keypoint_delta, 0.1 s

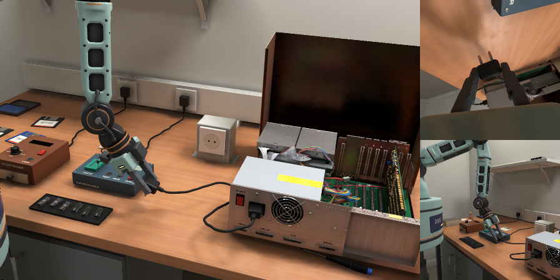R -124 581 953, 53 85 6, 21 -20 96, 38. Camera 646, 2 42 91, 100 -4 0

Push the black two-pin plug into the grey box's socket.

R520494515488508525499498502
